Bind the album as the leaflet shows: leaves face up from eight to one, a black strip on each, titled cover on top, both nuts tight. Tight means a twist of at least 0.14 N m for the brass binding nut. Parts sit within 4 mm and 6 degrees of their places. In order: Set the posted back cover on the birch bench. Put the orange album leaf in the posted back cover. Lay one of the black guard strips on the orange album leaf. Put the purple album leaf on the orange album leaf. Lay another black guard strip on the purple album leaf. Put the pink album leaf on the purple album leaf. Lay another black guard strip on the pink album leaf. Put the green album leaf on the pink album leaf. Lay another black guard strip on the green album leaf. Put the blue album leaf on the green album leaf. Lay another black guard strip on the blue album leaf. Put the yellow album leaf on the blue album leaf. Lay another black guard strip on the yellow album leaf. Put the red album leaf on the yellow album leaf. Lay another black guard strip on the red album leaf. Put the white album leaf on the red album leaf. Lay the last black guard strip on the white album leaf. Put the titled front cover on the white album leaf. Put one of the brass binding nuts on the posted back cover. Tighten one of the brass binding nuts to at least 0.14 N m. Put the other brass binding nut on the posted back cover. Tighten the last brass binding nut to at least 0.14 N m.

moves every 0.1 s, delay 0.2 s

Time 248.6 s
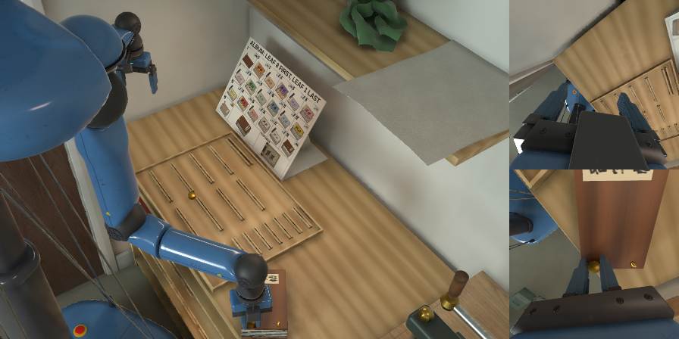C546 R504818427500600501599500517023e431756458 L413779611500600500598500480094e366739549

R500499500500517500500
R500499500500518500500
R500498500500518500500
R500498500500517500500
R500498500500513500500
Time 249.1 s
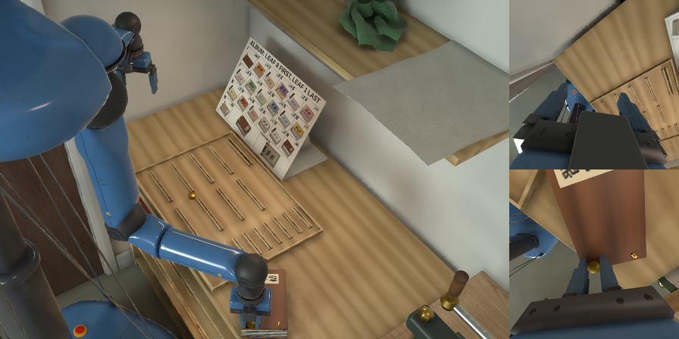C546 R504818427500600500599500488023e431756458 L413779611500600500598500480094e366739549

R500500500500500500500
hold
hold
hold
hold
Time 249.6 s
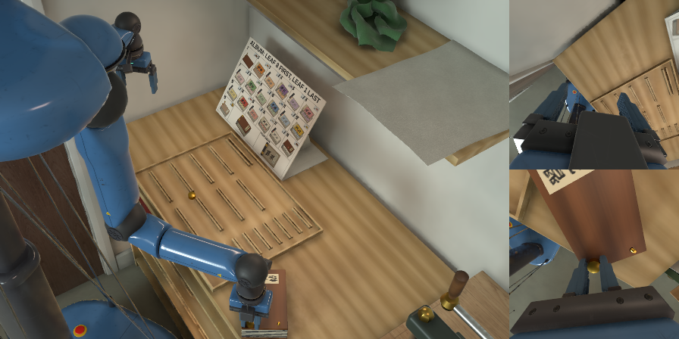C546 R504818427500600500598500478023e431756458 L413779611500600500598500480094e366739549

R499499500500500500500
R499499500500507500500
R499500500500514500500
R499500500500517500500
R499499500500518500500
R499499500500518500500
R500500500500518500500
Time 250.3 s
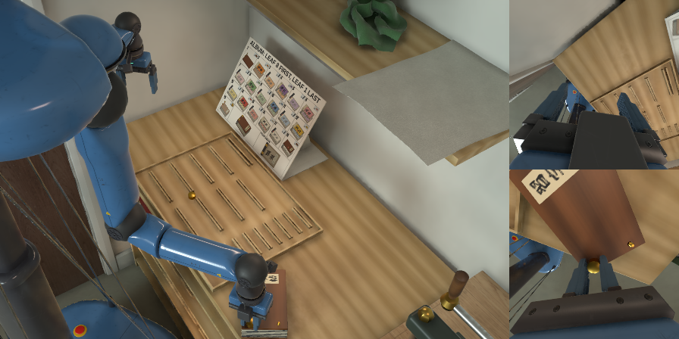C546 R504818427501600500591500459023e431756458 L413779611500600500598500480094e366739549

R500500500500518500500
R500500500500518500500
R500500500500518500500
R500500500500518500500
R500499500500518500500
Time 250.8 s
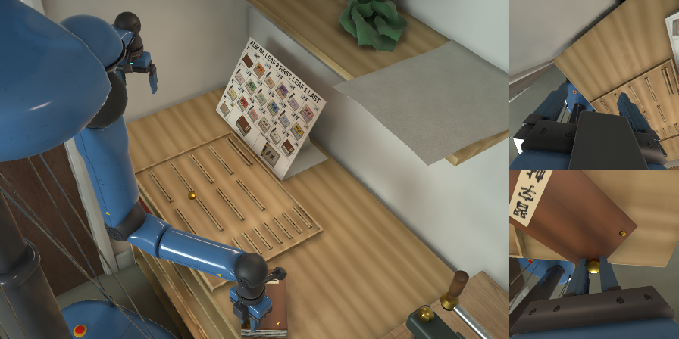C546 R504818427500600500572500431023e431756458 L413779611500600500598500480094e366739549

R500499500500518500500
R500500500500518500500
R499500500500517500500
R499500500500510500500
hold
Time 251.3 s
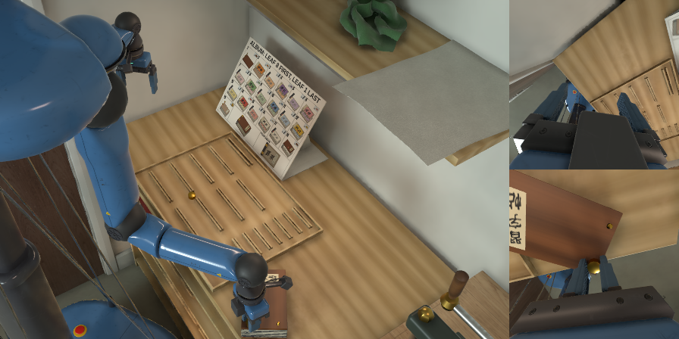C546 R504818427500600500546500411024e431756458 L413779611500600500598500480094e366739549

hold
R500500500501501500513
hold
hold
hold
hold
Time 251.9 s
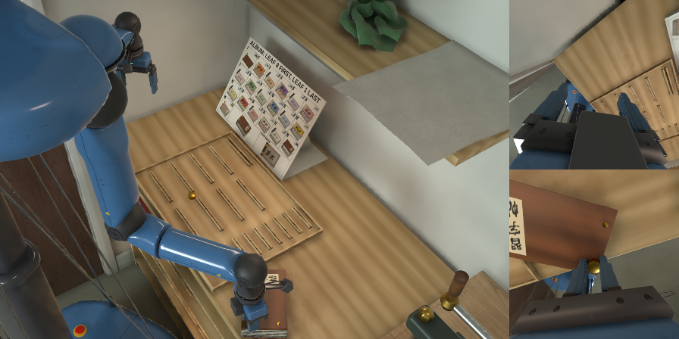C546 R504818427501600501541500409023e431756458 L413779611500600500598500480094e366739549

hold
R500497500
R500489500
R500482503500499501500
R499479518500491502500
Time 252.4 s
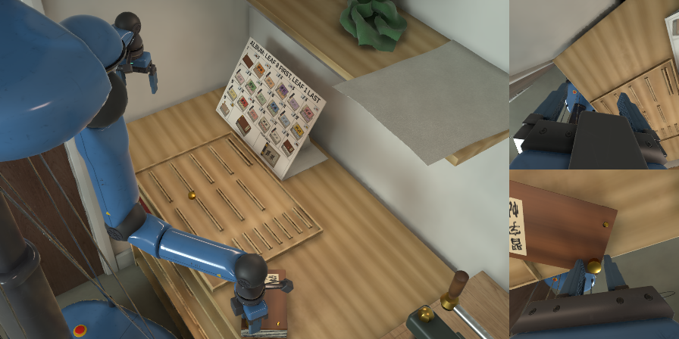C546 R504818427501600501540501408036e431756458 L413779611500600500598500480094e366739549

R499480536500483502500
R498486550501478503500
R496493558501476504500
R494498560501476503500
R491500559501476502500
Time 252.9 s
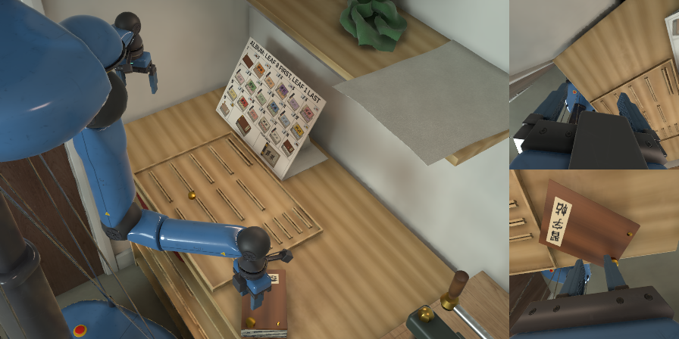C546 R504808441497600500560502420036e428756459 L413779611500600500598500480094e366739549

R488501559501477502500
R485502558501478501500
R482502557502478501500
R479503557502478501500
R477504556502478500500
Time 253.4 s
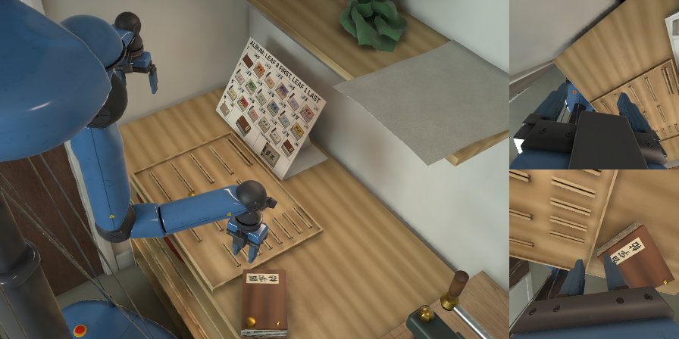C546 R499808474493600498588505454036e425755456 L413779611500600500598500480094e366739549

R475504555502478500500
R473504554502479500500
R471504552502479500500
R469505552502478500500
R468506551503478499500
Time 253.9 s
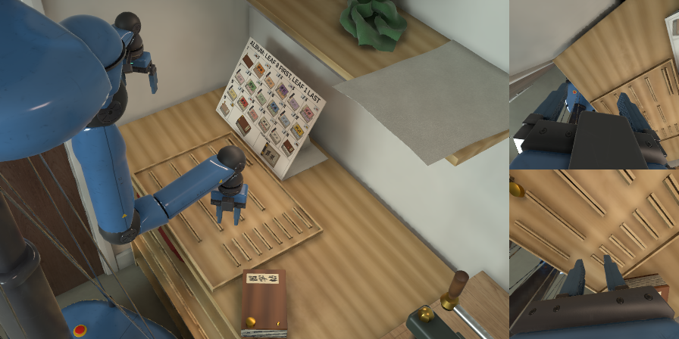C546 R486810505495600496600505494036e428756455 L413779611500600500598500480094e366739549

R467507550503478499500
R466509548503478499500
R467513544503478499500
R470518537503480499500
R481520523502487500500
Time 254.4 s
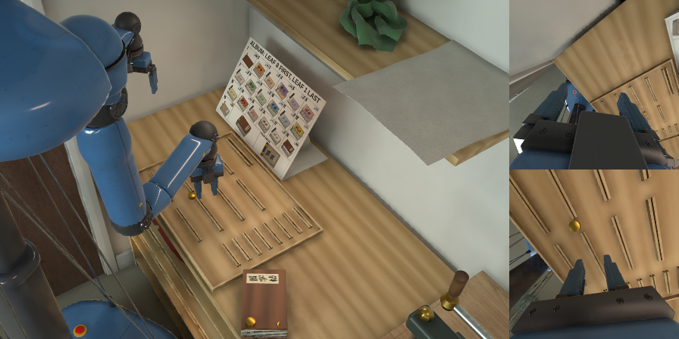C546 R468813533498600498593502536036e433755462 L413779611500600500598500480094e366739549

R492519509501495500500
R498512502501499500500
hold
hold
hold
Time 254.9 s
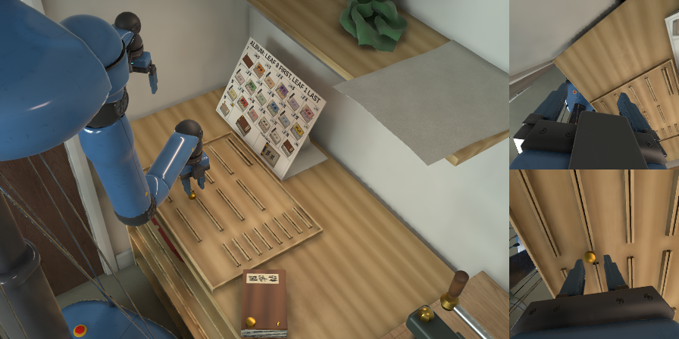C546 R460823543500600500584500554036e434755468 L413779611500600500598500480094e366739549

hold
hold
hold
R500501500
hold
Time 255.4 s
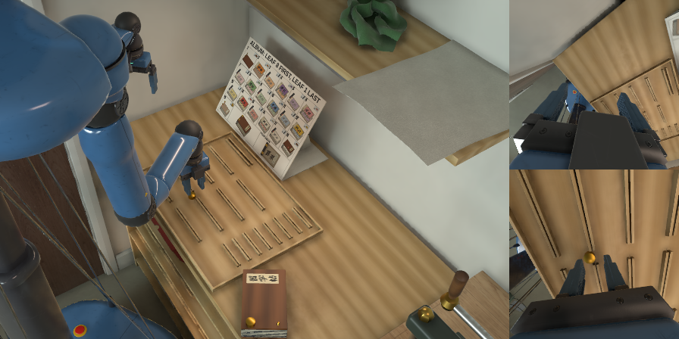C546 R460823543500600500584500554036e434755468 L413779611500600500598500480094e366739549

hold
hold
R498500499500504500500
R495500499500508500500
R494500499500510500500
R495501499500510500500
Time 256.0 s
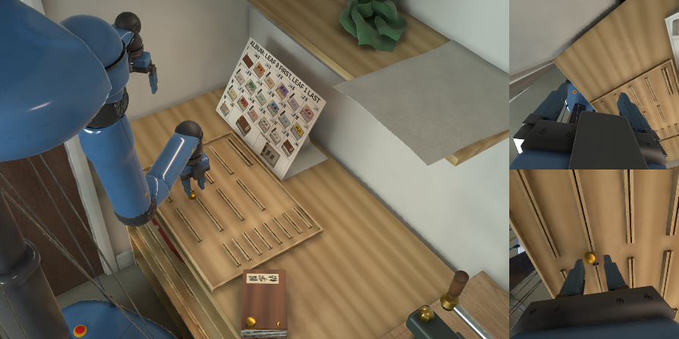C546 R459823543500600500586500552036e434755468 L413779611500600500598500480094e366739549

R497501499500506500500
R499500499
hold
hold
hold
R500506500
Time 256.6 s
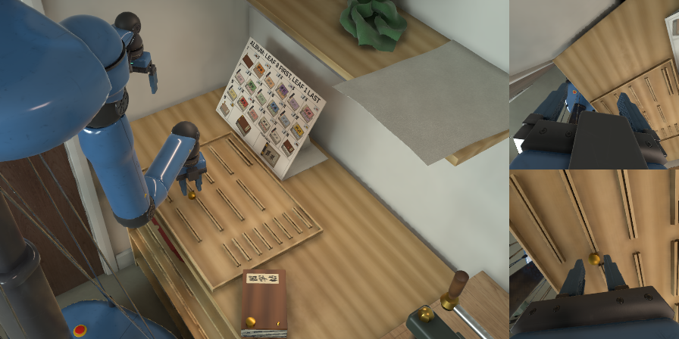C546 R457823543500600500592500540036e434755467 L413779611500600500598500480094e366739549

R499512500500501500500
R499514500
R500513500
R500508500
hold
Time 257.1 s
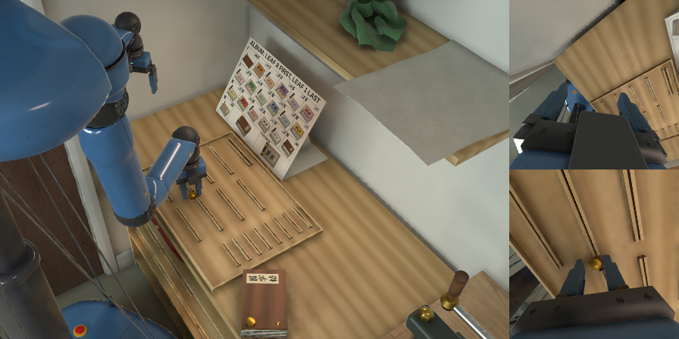C546 R457829543500600500592500539036e434755468 L413779611500600500598500480094e366739549

hold
hold
R500500500500500500464
hold
hold
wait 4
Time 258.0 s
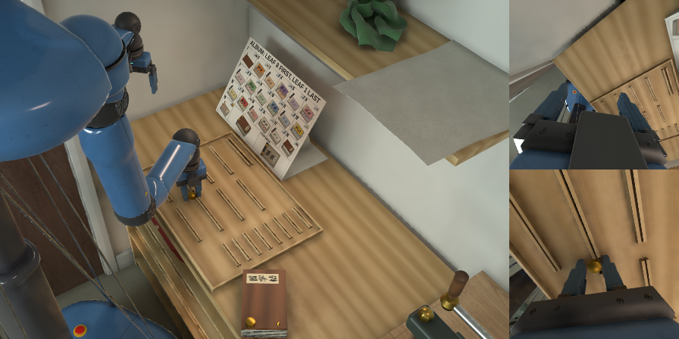C546 R457830543500600500592500539025e434755468 L413779611500600500598500480094e366739549

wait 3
R501489499500499500500
R505480496499497500500
R519477485498492501500
R533479473498487501500
R541485464498485502500
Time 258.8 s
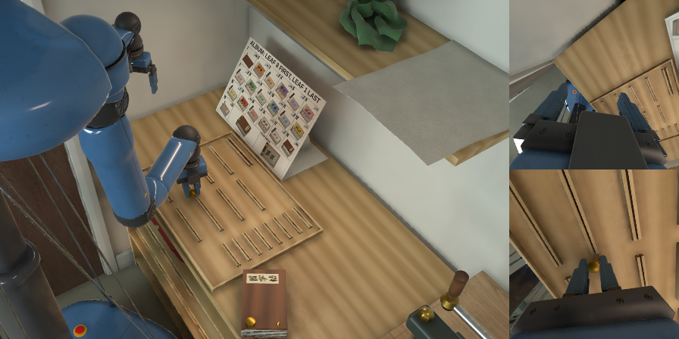C546 R458826542500600500591500541023e434755467 L413779611500600500598500480094e366739549

R544490459497485502500
R544494455498486502500
R543495454499486502500
R541496452499486502500
R539496451499487502500
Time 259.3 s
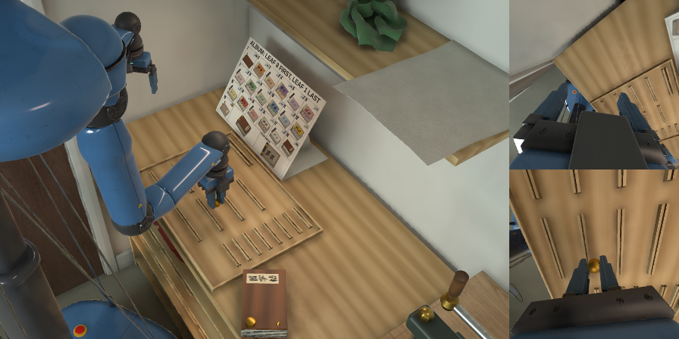C546 R480818522496600497577505564023e433756461 L413779611500600500598500480094e366739549

R537496449499487502500
R535496448500487501500
R532496446501488500500
R530495444501488500500
R528495443501487500500
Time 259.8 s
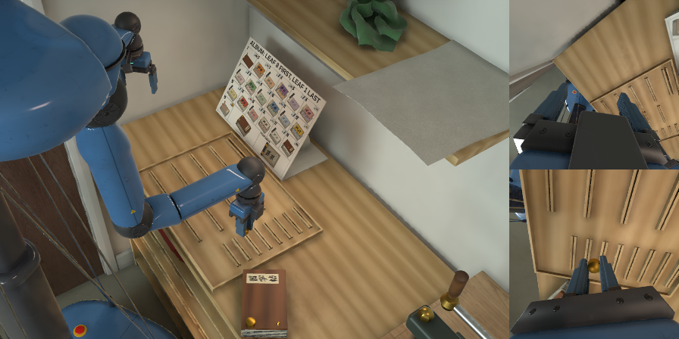C546 R501815495493600496558508581023e435756460 L413779611500600500598500480094e366739549

R525494443501486500500
R523494442501486499500
R520494440501487498500
R518493439501486498500
R516494439501485498500
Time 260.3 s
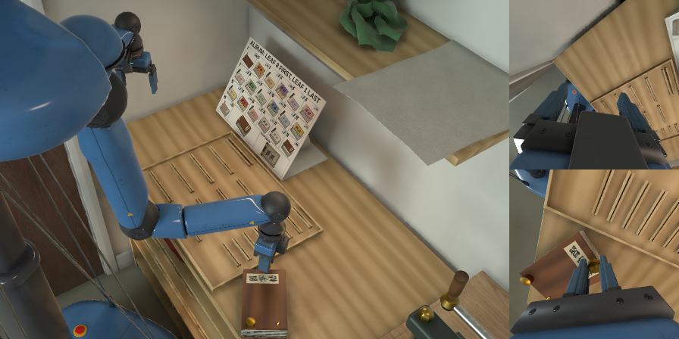C546 R515813464493600498536504593023e439755458 L413779611500600500598500480094e366739549

R514496441501485497500
R511499447501485497500
R507506464500489497500
R504511481499494498500
R501509492
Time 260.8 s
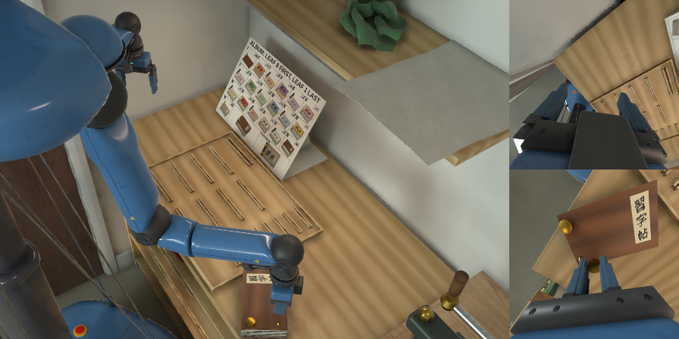C546 R523810431498600501509499600023e447754453 L413779611500600500598500480094e366739549

hold
hold
hold
hold
hold
